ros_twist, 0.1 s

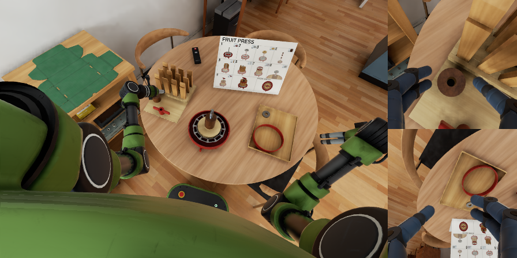R 491 -439 1000, 30 12 -95, -38 93 0, 55, tips 0 -36 145, 12 36 147, -12 35 147. L 618 421 811, 55 20 -81, 35 -94 0, 63, tips 0 40 145, 12 -39 146, -12 -39 146. Base. Camera 92 18 1619, 41 12 -91, 29 -96 0

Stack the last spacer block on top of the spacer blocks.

right_twist: {linear: {x: 0.000, y: 0.000, z: 0.000}, angular: {x: 0.00, y: 0.00, z: 0.00}}
right_gripper: {position: 0.055}
right_thumb: {thumb_x: 0.000, thumb_y: 0.000, thumb_z: 0.000}
right_index: {index_x: 0.000, index_y: 0.000, index_z: 0.000}
right_middle: {middle_x: 0.000, middle_y: 0.000, middle_z: 0.000}
left_twist: {linear: {x: 0.000, y: 0.000, z: 0.000}, angular: {x: 0.00, y: 0.00, z: 0.00}}
left_gripper: {position: 0.063}
left_thumb: {thumb_x: 0.000, thumb_y: 0.000, thumb_z: 0.000}
left_index: {index_x: 0.000, index_y: 0.000, index_z: 0.000}
left_middle: {middle_x: 0.000, middle_y: 0.000, middle_z: 0.000}
cmd_vel: {linear: {x: 0.000, y: 0.000}, angular: {z: 0.00}}
